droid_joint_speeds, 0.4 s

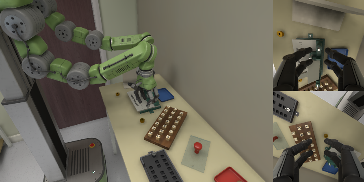R joints 14 0 55 60 115 153 -22, 521 -306 983, 0 0 -100, -56 83 0, 32, tips 19 -24 147, 18 24 147, -18 24 147, -18 -24 147. L joints -18 34 25 36 142 120 -17, 609 13 919, -4 -3 -100, 99 10 -4, 33, tips 19 25 146, 18 -24 146, -18 -24 146, -18 25 146. Torso joints 788. Base. Camera 327 -963 1514, 18 81 -57, 97 -24 -4

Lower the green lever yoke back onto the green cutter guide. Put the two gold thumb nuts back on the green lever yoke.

[-0.10, 0.00, -0.24, 0.10, 0.29, -0.35, 0.38, 0.74, 0.000, 0.000, 0.000, 0.000, 0.000, 0.000, 0.000, 0.000, 0.000, 0.000, 0.000, 0.000, -0.02, -0.38, 0.39, 0.38, -0.38, 0.60, 0.12, 0.75, 0.000, -0.003, 0.002, 0.000, -0.003, 0.001, 0.000, 0.000, 0.001, 0.000, -0.004, -0.001, 0.001, 0.000, 0.000, 0.000]
